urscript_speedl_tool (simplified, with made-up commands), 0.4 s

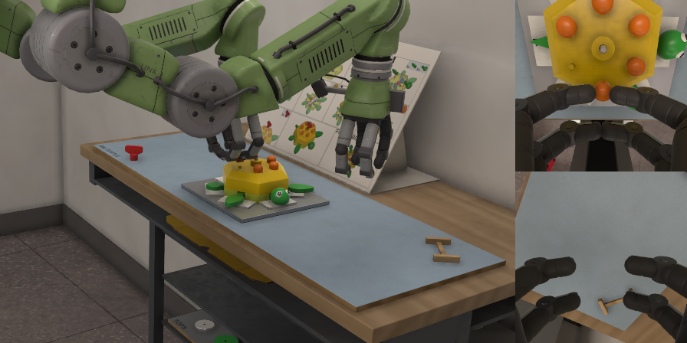R 181 393 1211, 0 100 0, 38 0 92, 40, tips 19 -28 131, 18 28 131, -18 28 131, -18 -28 131. L -25 436 1379, 0 100 1, 56 1 -83, 10, tips 18 14 131, 18 -12 131, -18 -6 128, -18 7 129. Base. Camera 522, 2 31 95, 100 -5 0

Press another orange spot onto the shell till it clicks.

right: speedl(in_tool([0.000, 0.000, 0.000, 0.00, 0.00, 0.00]), a=5)
right: rq_move(174)
right: set_thumb([0.000, 0.000, 0.000])
right: set_index([0.000, 0.000, 0.000])
right: set_middle([0.000, 0.000, 0.000])
right: set_ring([0.000, 0.000, 0.000])
left: speedl(in_tool([-0.001, 0.000, 0.005, 0.00, 0.00, 0.00]), a=5)
left: rq_move(255)
left: set_thumb([0.002, -0.002, -0.002])
left: set_index([0.000, 0.000, 0.000])
left: set_middle([0.000, 0.000, 0.000])
left: set_ring([0.000, 0.000, 0.000])
set_base([0.000, 0.000, 0.000])
